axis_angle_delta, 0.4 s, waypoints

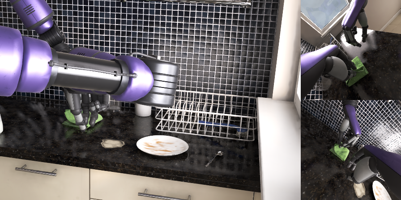R 608 283 66, 14 11 -98, 76 63 18, 23, tips 26 57 218, 41 106 219, 11 106 219, -17 71 115, -37 69 105. L 649 485 68, 0 0 -100, -52 85 0, 0, tips 27 -65 219, 42 -89 220, 10 -88 220, -17 -71 103, -38 -71 94. Camera -12 -1170 614, 52 81 -27, 85 -53 4

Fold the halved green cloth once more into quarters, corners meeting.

right position: 0.0 0.0 0.0; gripper: 2.3; thumb: 0.0 0.0 0.0; index: 0.0 0.1 0.0; middle: 0.0 0.0 -0.1; ring: 0.0 0.0 0.0; little: 0.0 0.0 0.0
left position: 0.2 -0.3 0.3; rotation: -0.92 -0.29 -0.27 0.3; thumb: 0.2 -2.7 -1.0; index: -0.3 1.2 -0.5; middle: -0.1 1.2 -0.6; ring: -0.1 -0.3 -0.5; little: 0.0 -0.2 -0.4
